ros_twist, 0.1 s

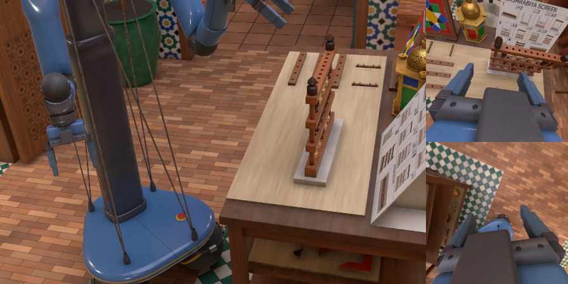R 417 -358 968, 27 -11 -96, -39 -92 0, 94. L 552 304 1225, 62 39 -68, 54 -84 1, 94. Base. Camera 1723 -819 1890, -68 48 -55, 62 78 -8

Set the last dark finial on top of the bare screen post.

finished: true
